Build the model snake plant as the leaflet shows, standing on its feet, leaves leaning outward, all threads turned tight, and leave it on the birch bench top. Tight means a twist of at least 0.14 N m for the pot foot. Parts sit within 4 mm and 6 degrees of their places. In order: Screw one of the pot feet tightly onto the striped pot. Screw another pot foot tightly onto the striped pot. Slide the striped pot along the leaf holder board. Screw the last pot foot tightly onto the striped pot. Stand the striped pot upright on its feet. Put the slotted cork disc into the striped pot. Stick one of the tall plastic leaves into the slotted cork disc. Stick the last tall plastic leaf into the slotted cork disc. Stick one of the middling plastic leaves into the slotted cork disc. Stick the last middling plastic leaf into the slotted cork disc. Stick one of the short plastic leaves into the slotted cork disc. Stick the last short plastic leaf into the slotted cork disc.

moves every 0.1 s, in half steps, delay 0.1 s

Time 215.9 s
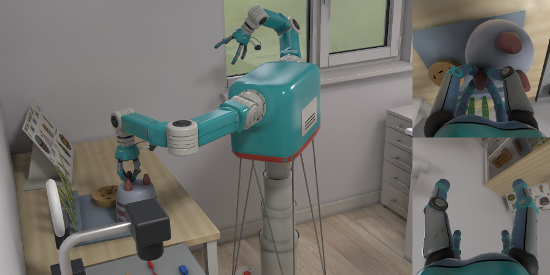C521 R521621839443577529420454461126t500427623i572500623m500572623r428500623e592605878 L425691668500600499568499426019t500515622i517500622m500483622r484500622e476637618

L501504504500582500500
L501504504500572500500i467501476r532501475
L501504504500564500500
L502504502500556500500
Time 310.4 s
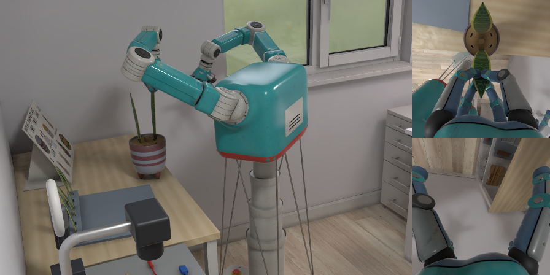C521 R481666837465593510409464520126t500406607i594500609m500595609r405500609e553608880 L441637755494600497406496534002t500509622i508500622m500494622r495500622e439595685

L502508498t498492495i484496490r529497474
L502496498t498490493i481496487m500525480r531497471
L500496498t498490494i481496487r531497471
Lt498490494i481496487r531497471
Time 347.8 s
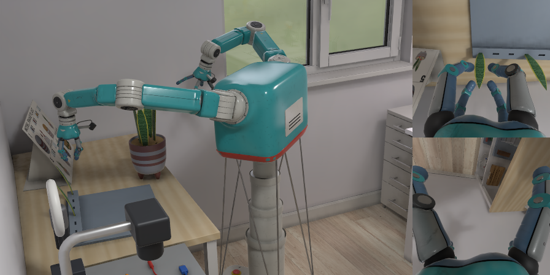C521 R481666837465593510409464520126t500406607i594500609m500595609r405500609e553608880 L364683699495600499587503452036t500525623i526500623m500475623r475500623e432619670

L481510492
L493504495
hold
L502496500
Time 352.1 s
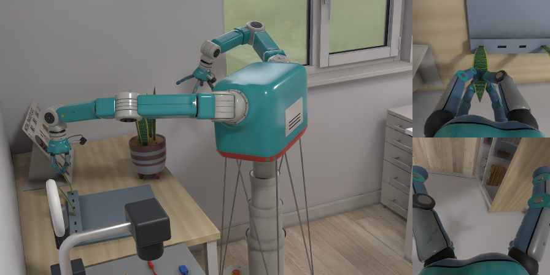C521 R481666837465593510409464520126t500406607i594500609m500595609r405500609e553608880 L357692698496600498587502450003t500506622i509500623m500490623r490500623e428630680

L498460498e504474501
L498464498
L500476500t500487492i482500488m500516490r517499489
L502486500t500489494i485500491m500513493r513499492
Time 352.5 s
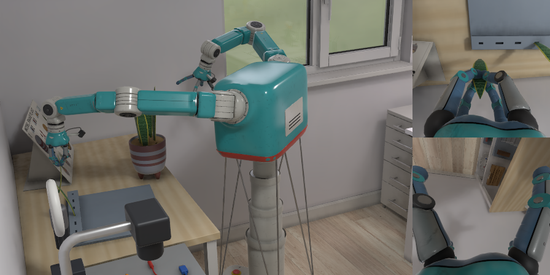C521 R481666837465593510409464520126t500406607i594500609m500595609r405500609e553608880 L356686698495600498587503450000t500506622i507500622m500492622r492500622e428625680

L502494500r513499493
Lr513499492
Li484500490m500513492r514499492
hold
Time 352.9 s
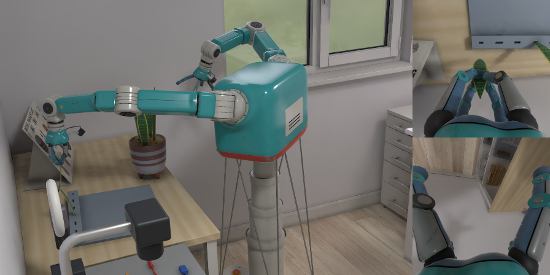C521 R481666837465593510409464520126t500406607i594500609m500595609r405500609e553608880 L356685698495600498587503450001t500506623i507500623m500492622r492500622e429625680

hold
L511476509500504498500t500484489i478500484m500519487r520499487
L521456525498510498500t500483488i476500482m500520486r521499485
L536448547497516496500r521499486
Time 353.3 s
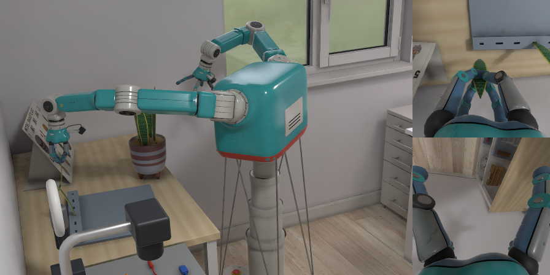C521 R481666837465593510409464520126t500406607i594500609m500595609r405500609e553608880 L358681701496600498585502447000t500506622i507500622m500492622r492500622e429622679

L550450565495522491500m500520487r521499486
L562448579495526489500e508456515
L570444586494528487500e511456526
L574440586494528487500e510460532
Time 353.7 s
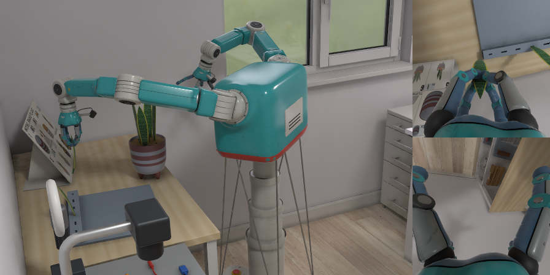C521 R481666837465593510409464520126t500406607i594500609m500595609r405500609e553608880 L371670717503600493573493432000t500506622i507500622m500492622r492500622e431613682

L576440586496528487500e510464534
L576444584498528488500t500483488i476500481m500519487r520499486e509468537
L576446584498526486500e513472544
L576448584498528486500
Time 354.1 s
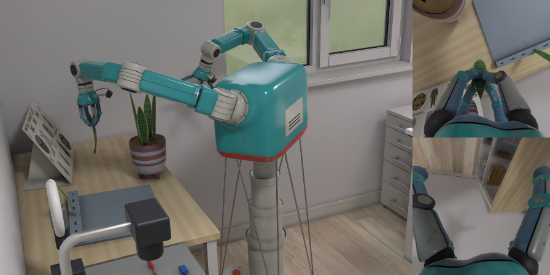C521 R481666837465593510409464520126t500406607i594500609m500595609r405500609e553608880 L387658736511599489557485419000t500506622i507500622m500492622r492500622e434605690

L576454582498528486500i475500481m500519488r520499487
L569464575498526486500
L564472571498526486500
L556482566500526486500e512498560
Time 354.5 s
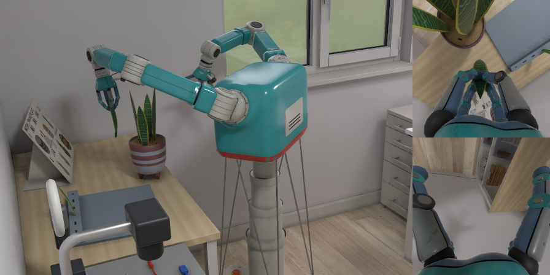C521 R481666837465593510409464520126t500406607i594500609m500595609r405500609e553608880 L403650753518597484537478410000t500506622i507500622m500492622r492500622e436603703

L551492559500526484500e513506556
L543506540500522486500e508510535
L537518523501516490500
L532520502t500482488i475500480m499518489r520499488
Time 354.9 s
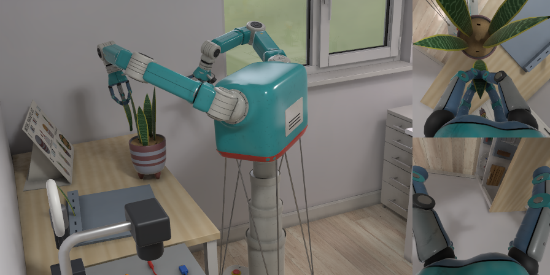C521 R481666837465593510409464520126t500406607i594500609m500595609r405500609e553608880 L413652762525595481519475405000t500506622i507500622m500492622r492500622e438604711

L525516491r520499488
L515508490t500482487r520499487
hold
Li474500479r520499487
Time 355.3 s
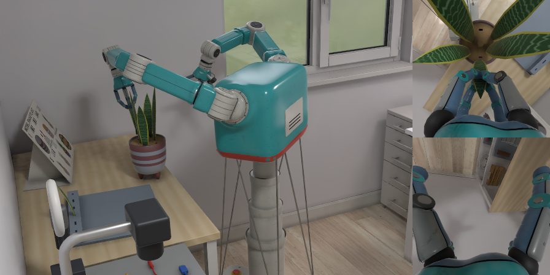C521 R481666837465593510409464520126t500406607i594500609m500595609r405500609e553608880 L416654761525595481519476405000t500505622i506500622m500492622r492500622e437604707

Lm499518489r520499487
Lm499518489r519499487
Lm499518489r519499487
L502498498m499518489r519499487
L502506496498502500500m499518489r519499488
L505514495498504500500m499518489r519499488
L507516495m499518490r519499488
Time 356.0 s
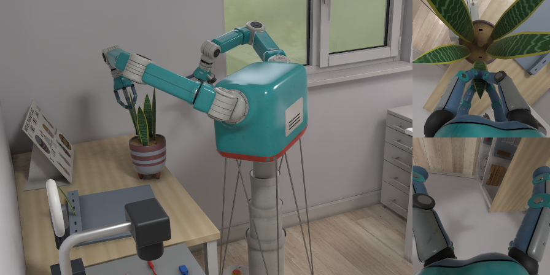C521 R481666837465593510409464520126t500406607i594500609m500595609r405500609e553608880 L416656761525595480518475405000t500505622i506500622m500492622r492500622e436605707

L505512495498502500500i474499478m499517489r519498488
L504506497m499517489r519498488
Li474499478m499517489r519498488
L502498498i474499478m499517490r519498488
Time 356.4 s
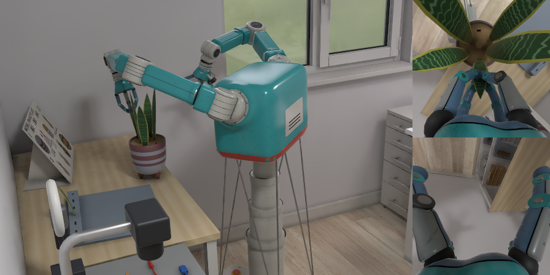C521 R481666837465593510409464520126t500406607i594500609m500595609r405500609e553608880 L417658760525594478516474405000t500505622i506500622m500492622r492500622e436605706

Li474499478m499517490r519498488
Lm499517490r519498488
L502500498i473499478m499517490r519498488
L504502499500498500500i473499478m499517490r519498489
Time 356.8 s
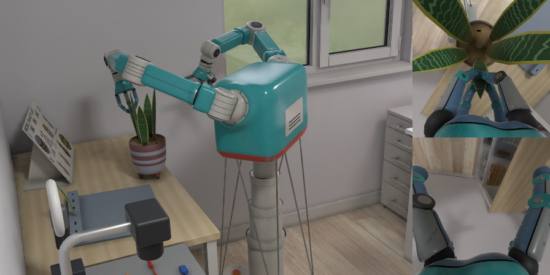C521 R481666837465593510409464520126t500406607i594500609m500595609r405500609e553608880 L417659760525594478516474405000t500505622i506500622m500492623r492500622e436605706

L504506499i473499478m499517490r519498489
L502508500i473499478m499517490r519498488
L502508500m499517490r519498488
L502508500i473499477m498517490r519498488
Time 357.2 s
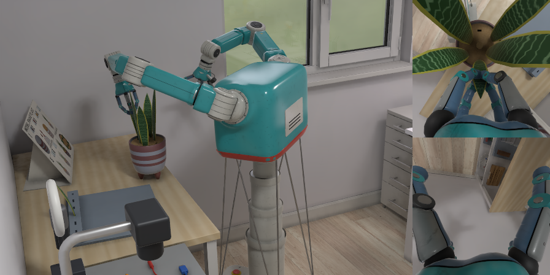C521 R481666837465593510409464520126t500406607i594500609m500595609r405500609e553608880 L417661760526594479517474405000t500505622i506500622m500492623r492500623e435606706

L502508498t499481486i473499477m498517490r519498488
L502508498i473499477m498517490r519498488
L502508498i478500484m499518489r520498487
L502508498m499518489r520498487
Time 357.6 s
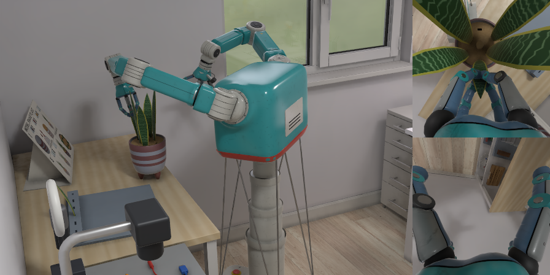C521 R481666837465593510409464520126t500406607i594500609m500595609r405500609e553608880 L417663760526594478517474405000t500505622i506500622m500492623r492500623e435608706

L502508498i477500483m499517489r520498487
L502508500m499517490r519498487
L502508500m499517490r519498487
L502508498m499517490r519498488e500500500
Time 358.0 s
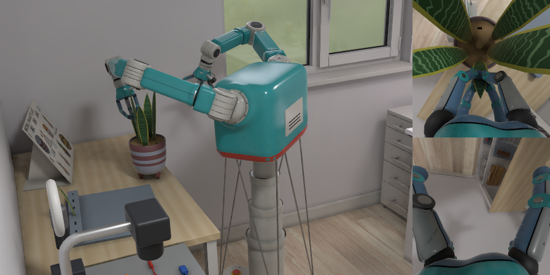C521 R481666837465593510409464520126t500406607i594500609m500595609r405500609e553608880 L417666760526594478517474405000t500505622i507500622m500492622r492500622e434609706

L502496498t500479484i474500480m499519488r521498486
L502496498t500477481i471500476m499523484r525498482
Li472500477m499523483r526498481
Lm499523484r525498481
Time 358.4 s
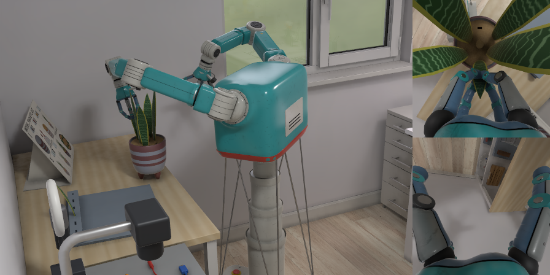C521 R481666837465593510409464520126t500406607i594500609m500595609r405500609e553608880 L417666760526594479517474405000t500505622i506500622m500492622r492500622e435608706

Lm499523484r525498481
Lm499523484r525498481
Lt500478482i473500479m499522485r524498482
Lt500489493i486500492m499511494r513499493
Lt500501500i500500501m500500501r500500501
Lt500501500i501500500m500498500r498500500
Lt500502499i502500499m500497499r497500499
Lt500503499i503500499m500496499r497500499
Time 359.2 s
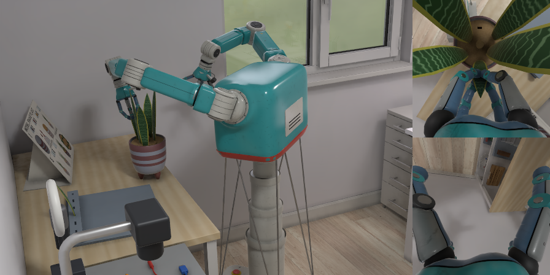C521 R481666837465593510409464520126t500406607i594500609m500595609r405500609e553608880 L417665760526594479517474405004t500508623i509500623m500490623r490500623e435608706

Lt500509500i509500499m500491500r491500500
Lt500517501i516500500m500485501r483500501
Lt500513501i513500501m500489501r488500501
hold
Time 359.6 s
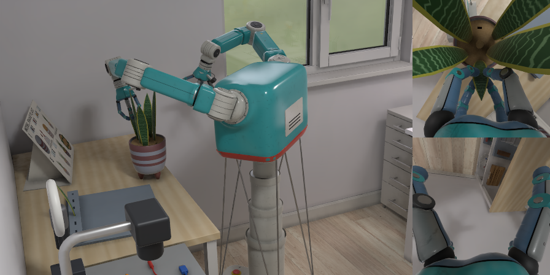C521 R481666837465593510409464520126t500406607i594500609m500595609r405500609e553608880 L417666760526594478517474405027t500520623i519500622m500480623r479500623e435608706

Lr499500500
hold
hold
L498480502
L493454507
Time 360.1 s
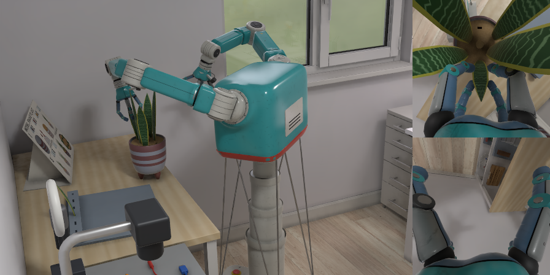C521 R481666837465593510409464520126t500406607i594500609m500595609r405500609e553608880 L417665760526594478517474405035t500524623i524500623m500476623r476500623e435608706

L485432508502498500500
L475418505500496502500
L459436477499486508500
L441474438500470514500
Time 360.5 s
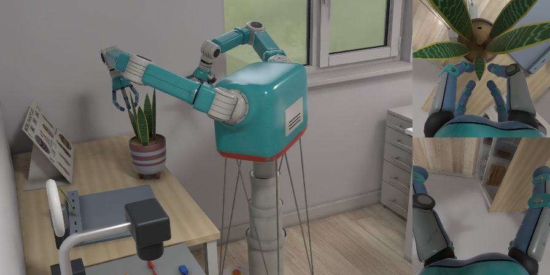C521 R481666837465593510409464520126t500406607i594500609m500595609r405500609e553608880 L412651761525595479520474405035t500524623i524500623m500476623r476500623e437604709

L436506405502462516500
L441522392502464514500e488492402
L453526391500470512500
L464528390500472512500
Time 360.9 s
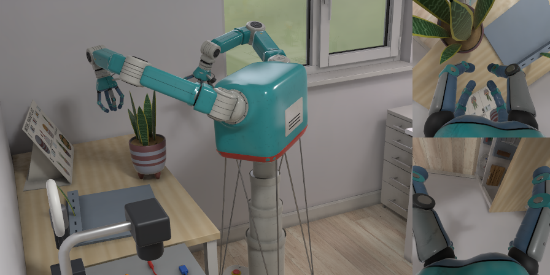C521 R481666837465593510409464520126t500406607i594500609m500595609r405500609e553608880 L399653741519597486546479414035t500524623i524500623m500476623r476500623e435603689

L468534387502474512500
L471536383503476510500
L474536386503478508500e515510411
L476536388503478508500e521510418
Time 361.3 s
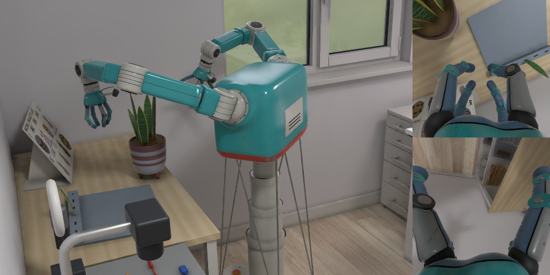C521 R481666837465593510409464520126t500406607i594500609m500595609r405500609e553608880 L391661716513599491564484424035t500524623i524500623m500476623r476500623e436605668

L476536388503478508500e522518422
L478538386503480506500e523520428
L478536386503482506500e527518435
L480534391503482506500e527518443
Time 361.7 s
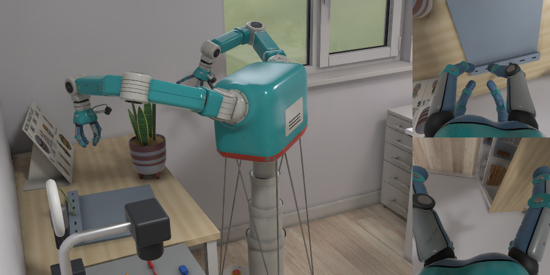C521 R481666837465593510409464520126t500406607i594500609m500595609r405500609e553608880 L386670692509599495575490435035t500524623i524500623m500476623r476500623e441609652

L481532397503482506500e524518453
L482528405503484506500e519516462
L483526415503486504500e516514472
L485522426503488504500
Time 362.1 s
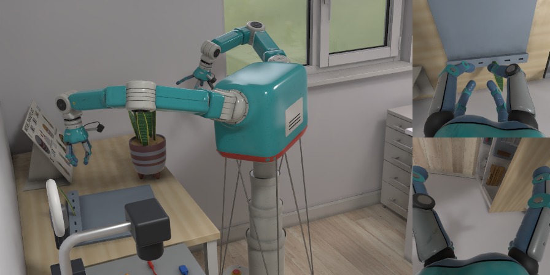C521 R481666837465593510409464520126t500406607i594500609m500595609r405500609e553608880 L381677670505600499584496445035t500524623i524500623m500476623r476500623e446613643

L482522439501490504500
L476522455502494502500
L471520472502496502500
L472518484
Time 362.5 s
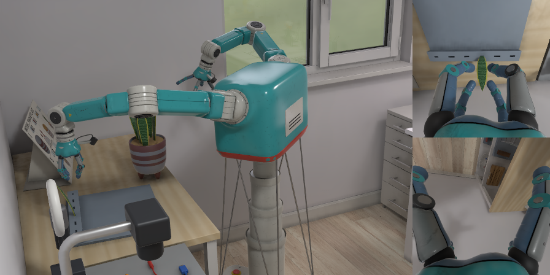C521 R481666837465593510409464520126t500406607i594500609m500595609r405500609e553608880 L376683658503600501587498451035t500524623i524500623m500476623r476500623e444616643

L481512493
L492504497
hold
hold
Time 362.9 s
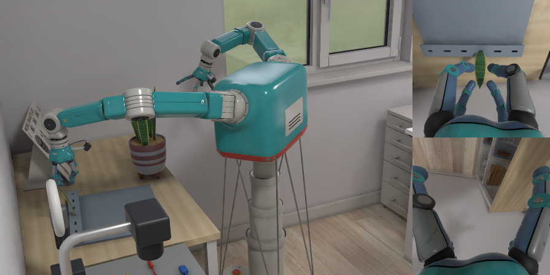C521 R481666837465593510409464520126t500406607i594500609m500595609r405500609e553608880 L372685657502600501587499451035t500524623i524500623m500476623r476500623e442618646

L480504495
L461512493498502500500
L462522495
L474528497
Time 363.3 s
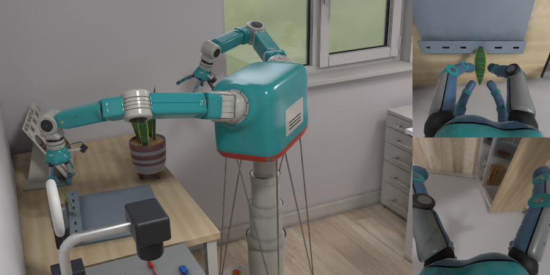C521 R481666837465593510409464520126t500406607i594500609m500595609r405500609e553608880 L367688656502600500587498450035t500524623i524500623m500476623r476500623e437623653

L492528499
L508528501
L514524502
L512518502
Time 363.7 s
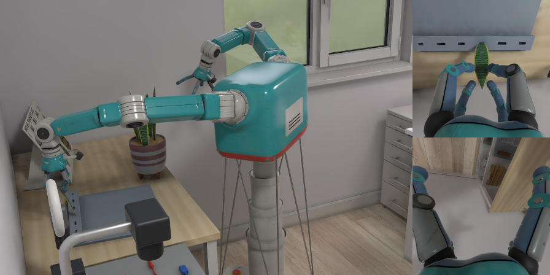C521 R481666837465593510409464520126t500406607i594500609m500595609r405500609e553608880 L366694656502600500587498450035t500524623i524500623m500476623r476500623e436627653

L508508501
hold
hold
Lt500496500i496500500m500504500r504500500
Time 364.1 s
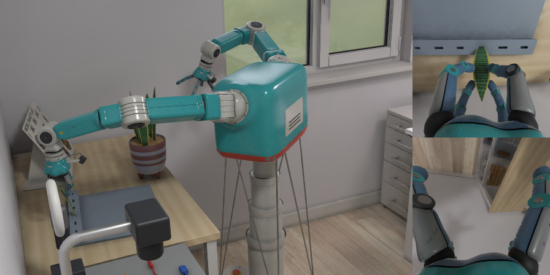C521 R481666837465593510409464520126t500406607i594500609m500595609r405500609e553608880 L367696656502600500587498450035t500524623i524500623m500476623r476500623e437626652

Lt500495500i495500500m500505500r505500500
Lt500495500i495500500m500505500r505500500
Lt500495500i495500500m500505500r505500500
Lt500495500i495500500m500505500r505500500
Lt500495500i495500500m500505500r505500500
